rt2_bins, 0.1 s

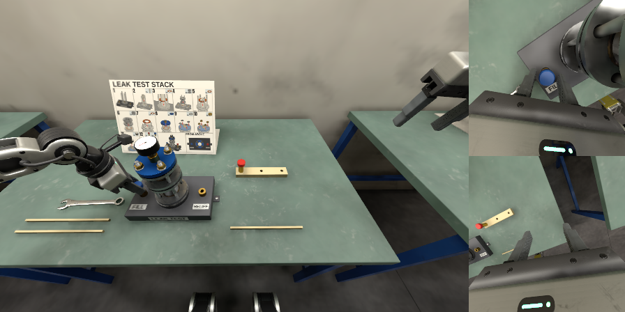R 396 -385 1117, 22 -4 -98, -19 -98 0, 62. L 392 302 888, 18 -19 -96, -70 -71 0, 42. Base. Head 0 46. Camera 120 0 1299, 70 0 -72, 0 -100 0

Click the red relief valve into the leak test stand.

0 134 146 121 128 125 136 141 128 129 138 128 128 128 158 128 128 128 128 128
